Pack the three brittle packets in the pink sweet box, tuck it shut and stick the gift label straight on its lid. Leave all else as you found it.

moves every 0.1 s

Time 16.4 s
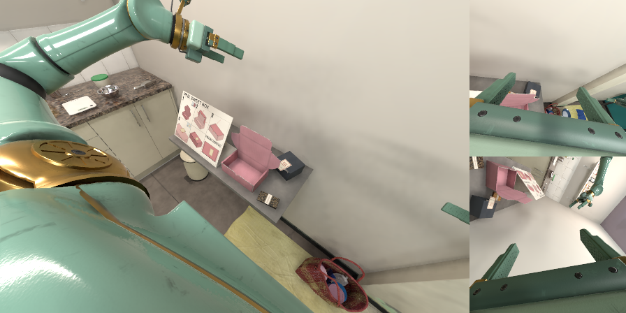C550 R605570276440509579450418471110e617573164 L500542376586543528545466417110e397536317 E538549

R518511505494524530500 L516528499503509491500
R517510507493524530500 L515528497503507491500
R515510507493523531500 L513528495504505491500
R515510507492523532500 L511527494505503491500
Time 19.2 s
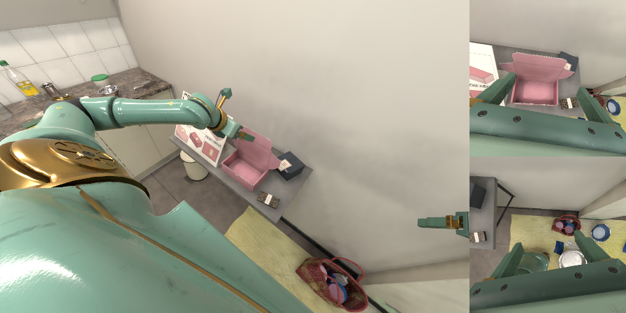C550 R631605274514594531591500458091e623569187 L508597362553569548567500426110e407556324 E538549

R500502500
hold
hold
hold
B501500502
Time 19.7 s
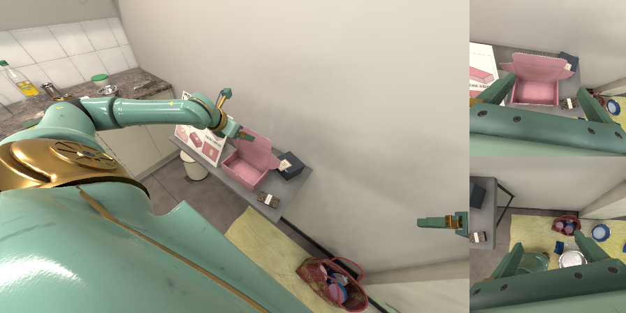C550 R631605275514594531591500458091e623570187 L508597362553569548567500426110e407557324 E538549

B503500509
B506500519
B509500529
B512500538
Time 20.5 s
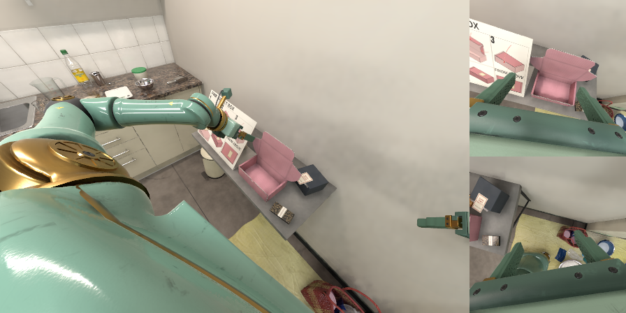C550 R631605275514594531591500458091e623570187 L508597362553569548567500426110e407557324 E538549

B523500574
B525500578
B526501582
B526501583
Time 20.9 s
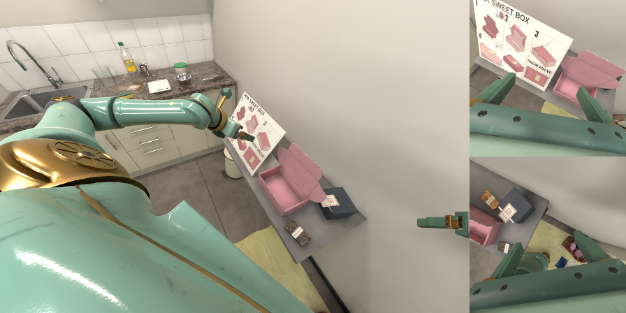C550 R631606275514594531591500458091e623570187 L507597362553569548567500426110e406557324 E538549

B525501582
L499501500 B525501580
B525500579
B523500574
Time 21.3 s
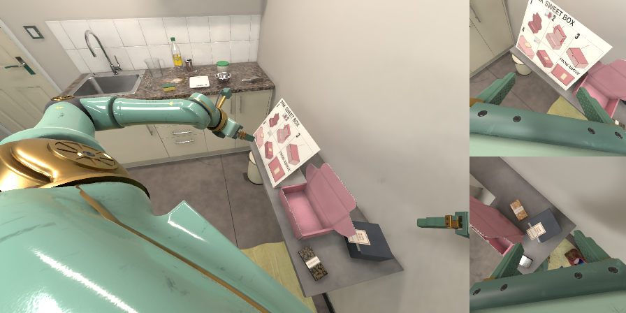C550 R631605275514594531591500458091e625570191 L508597362554569548567500426110e405557323 E538549

B521500570
B520500564
B517500555
B515500548
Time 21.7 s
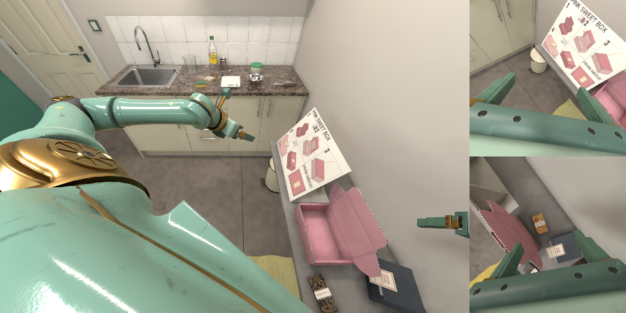C550 R631605275514594531591500458091e623569186 L507597362554569548567500426110e407556324 E538549

B512500539
B510500529
B506500519
B503500509
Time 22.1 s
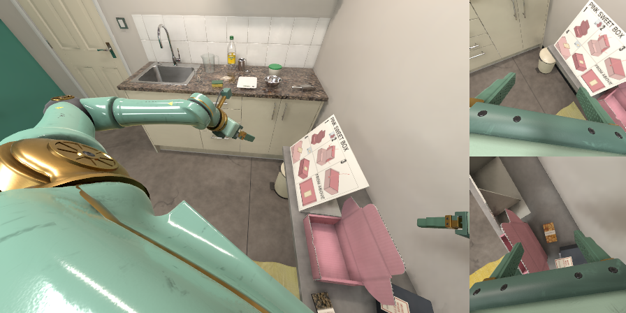C550 R631605275514594531591500458091e624569187 L507597362554569548567500426110e406557324 E538549

hold
hold
hold
hold
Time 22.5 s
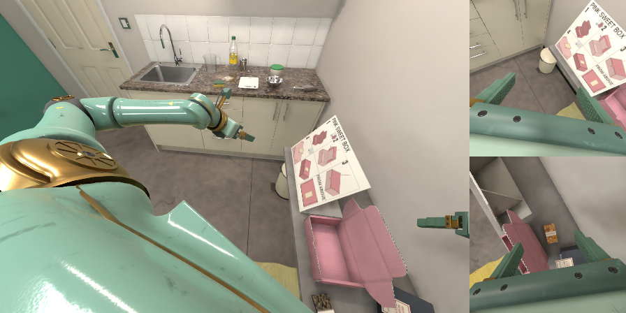C550 R631605275514594531591500458091e623570187 L507597362553569548567500426110e407557324 E538549

E495501
E475505
E443511
E409517
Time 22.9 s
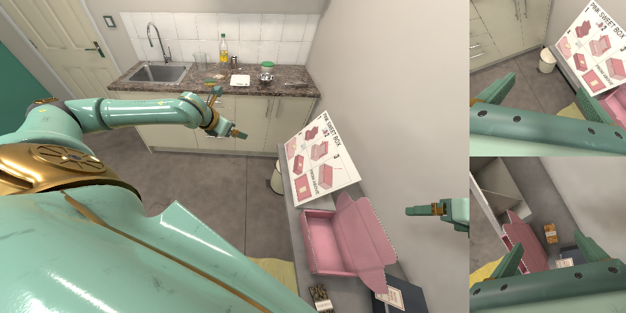C550 R628605281513594532593500463091e625569193 L501597362551569551571500429110e402556319 E535549

E382522
E370524
E374524
E396520
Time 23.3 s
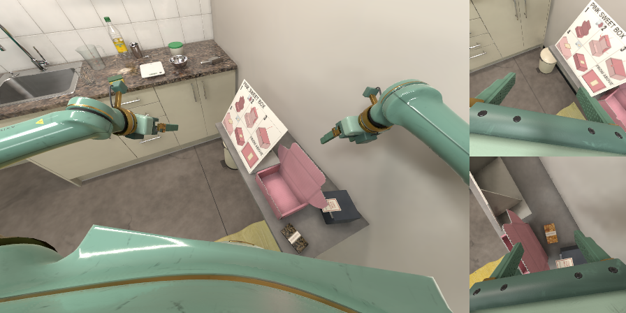C556 R581603340494594534599500517091e625567264 L430595343517569570597500476110e368554255 E504555

E431513
hold
hold
hold
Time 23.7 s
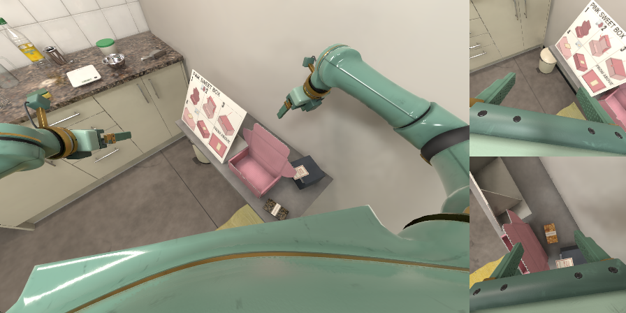C559 R553602356486594531592500539091e613566292 L405594324500569572600500500110e366553223 E490558

hold
hold
hold
R501516500501500500500
R501532501502500499500
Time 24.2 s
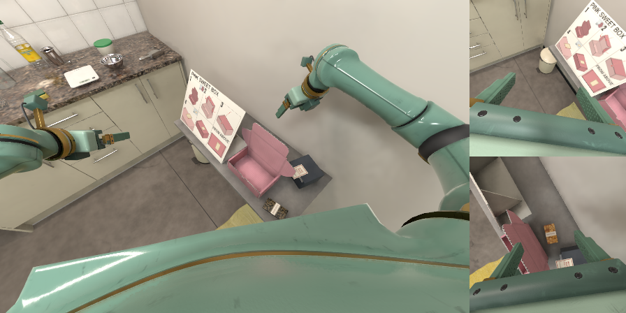C559 R552604357486594532592500540091e613567292 L405594323500569572600500500110e366553223 E490558

R504544502503501498500
R506549505504502498500
R508554506
R509555506501502499500
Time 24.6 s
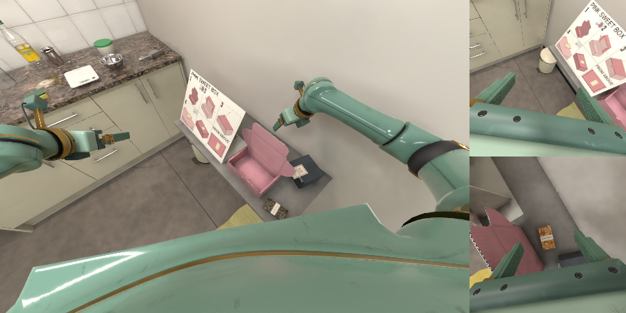C559 R554624359489593535592496538091e611575288 L405594323500569572600500500110e366553223 E490558

R508556505499502500500
R505555502498500501500
R500555497497499502500
R495551493497498502500
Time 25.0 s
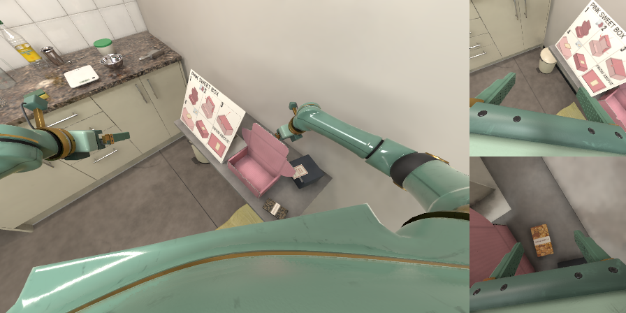C559 R556647359488594532593499538091e606583285 L405594323500569572600500500110e366553223 E490558

R490542490499497501500
R489530488501496500500
R492516492
R498506497
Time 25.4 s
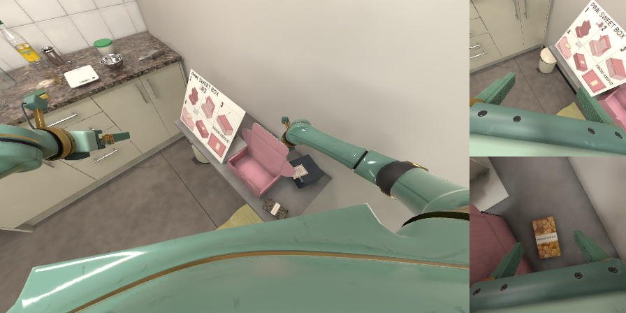C559 R552660355486594531591500542091e602589283 L405594323500569572600500500110e366553223 E490558

hold
hold
R498516501497501499496
R497531501495501498492
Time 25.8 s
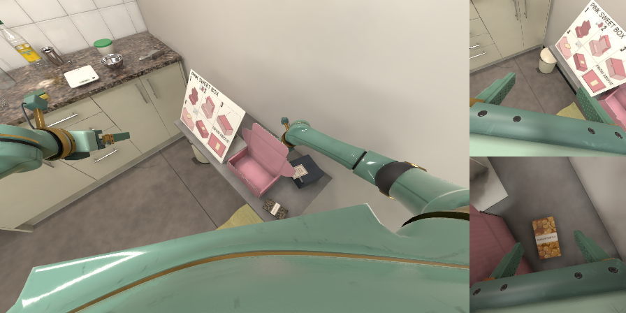C559 R552663355487595530591500541087e601590284 L405594323500569572600500500110e366553223 E490558

R496536501496501498500
R498533501497501499500
R499526500
R500519500
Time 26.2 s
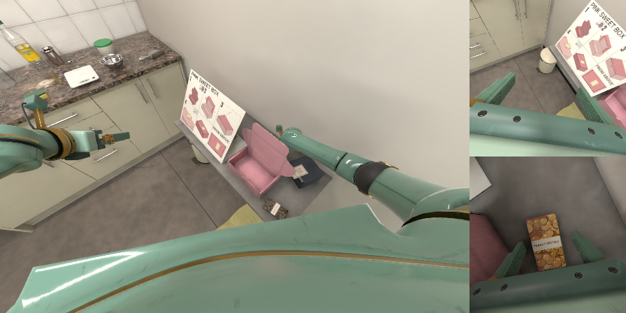C559 R551676356488596525592501540083e592594286 L405594323500569572600500500110e366553223 E490558

R501511500
R500505500
hold
R500501499500500500465
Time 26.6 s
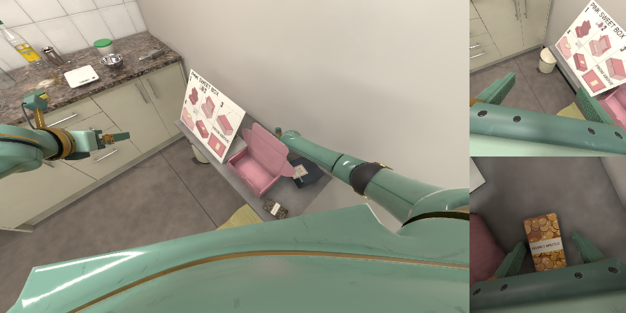C559 R551679356489596525592500540083e590594286 L405594323500569572600500500110e366553223 E490558

hold
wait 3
R501502500500500500491
hold
hold
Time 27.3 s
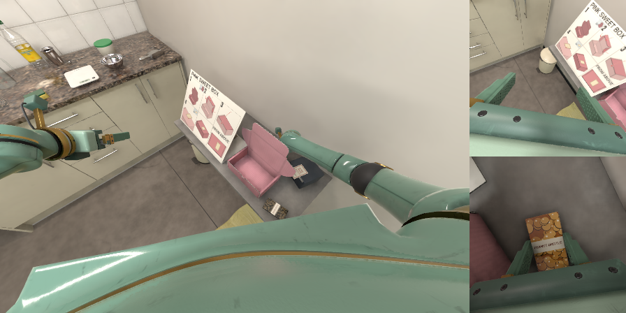C559 R551679356489596525592500540054e590594286 L405594323500569572600500500110e366553223 E490558

R501485502499498500500
R502467504499496501500
R502451507499492502500
R503444507498488503500
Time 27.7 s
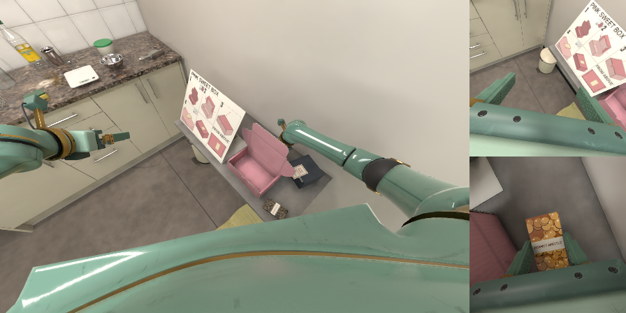C559 R552667357486596524589502545054e596590286 L405594323500569572600500500110e366553223 E490558

R502438506498485504500
R501438503498484505500
R498437499499483506500
R494439493500484506500
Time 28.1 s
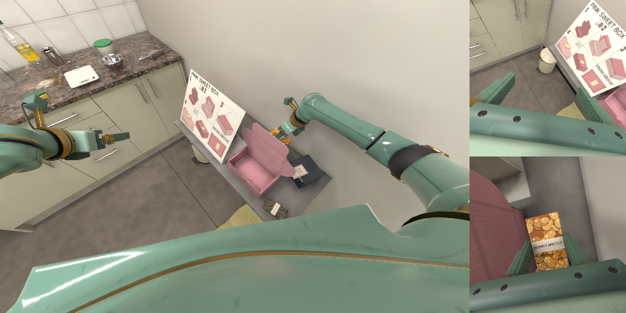C559 R552637358473595517574509566054e606580289 L405594323500569572600500500110e366553223 E490558

R490440485502486505500
R487442478503487504500
R482448471503490503500
R477456465504493503500
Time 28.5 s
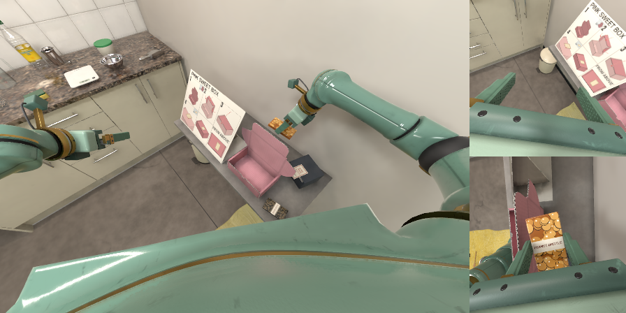C559 R546614348466593517563509577054e614570288 L405594323500569572600500500110e366553223 E490558

R472469458504497501500
R468482454504500500500
R466502456503504498500
R466521461502506497500
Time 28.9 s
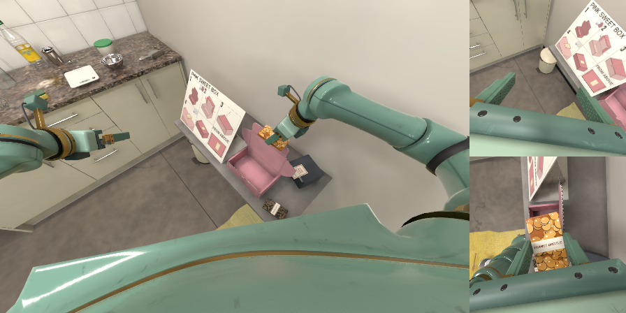C559 R533610330469592523565503576054e616569287 L405594323500569572600500500110e366553223 E490558

R469538472501507496500
R474550483499508496500
R481557494498507497500
R487560503498506497500
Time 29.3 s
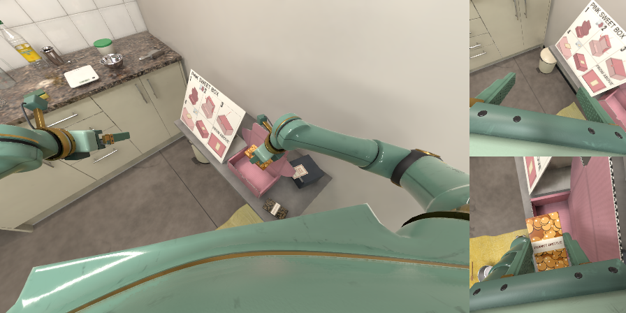C559 R523631324476594524572500569054e605582288 L405594323500569572600500500110e366553223 E490558

R491561510498504497500
R495559514497503497500
R498550514497502498500
R500539512498501499500
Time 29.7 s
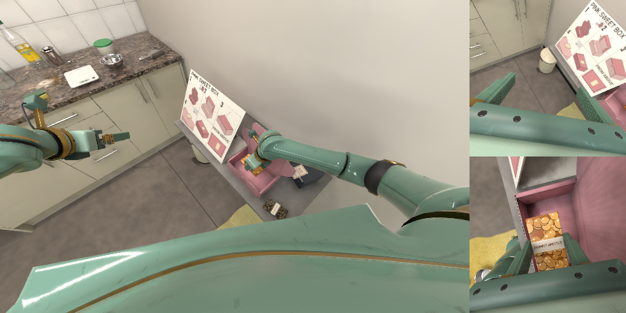C559 R521652329481596521575500566054e596591286 L405594323500569572600500500110e366553223 E490558

R501522508
R501508503500500500500
hold
hold
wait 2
